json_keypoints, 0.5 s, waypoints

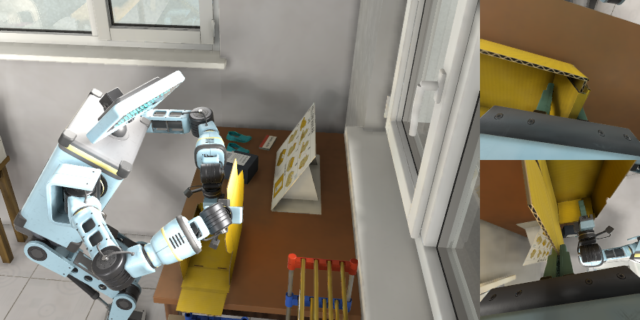R 558 -269 233, 11 82 -56, -99 8 -7, 3. L 480 -75 31, 1 -2 -100, 4 100 -2, 25. Base. Camera 670 -1514 1253, -5 83 -55, 100 6 -1
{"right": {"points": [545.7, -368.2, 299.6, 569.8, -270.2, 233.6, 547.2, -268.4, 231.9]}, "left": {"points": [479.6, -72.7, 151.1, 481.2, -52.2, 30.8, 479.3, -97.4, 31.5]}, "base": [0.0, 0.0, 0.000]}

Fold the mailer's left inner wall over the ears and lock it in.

{"right": {"points": [547.4, -365.2, 291.0, 567.9, -267.7, 223.5, 548.0, -266.2, 222.6]}, "left": {"points": [480.4, -72.6, 145.5, 481.1, -40.9, 26.0, 479.3, -100.9, 25.1]}, "base": [0.4, -0.5, 0.000]}
